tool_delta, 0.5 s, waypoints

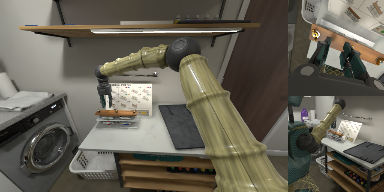R -269 353 613, -2 100 0, 100 1 8, 34. Base. Camera 538, 0 43 91, 100 0 0

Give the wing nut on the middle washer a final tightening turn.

R493560527499499496500 B500500500
